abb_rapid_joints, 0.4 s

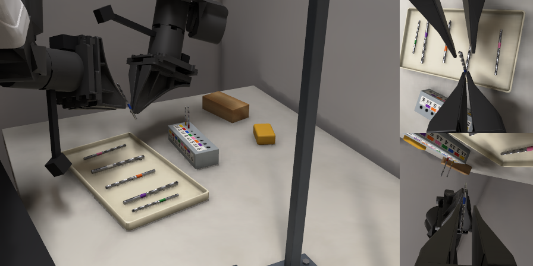R joints 64 27 131 -40 129 -1, 355 60 100, 87 35 -36, -46 84 -30, 17. L joints 20 58 60 79 60 31, 393 70 86, -41 -39 -83, -33 91 -26, 2. Camera 84 -642 417, 46 77 -44, 86 -52 0
T_ROB_R: MoveAbsJ [63.9,26.6,130.6,-40.2,128.5,-0.9], vmax, fine, tool0;
T_ROB_R: g_MoveTo 17.0;
T_ROB_L: MoveAbsJ [19.7,58.4,59.9,78.8,60.0,30.6], vmax, fine, tool0;
T_ROB_L: g_MoveTo 2.3;

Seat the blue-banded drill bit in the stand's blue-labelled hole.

T_ROB_R: MoveAbsJ [62.2,27.5,125.7,-35.8,126.6,-0.9], vmax, fine, tool0;
T_ROB_R: g_MoveTo 16.8;
T_ROB_L: g_MoveTo 0.0;
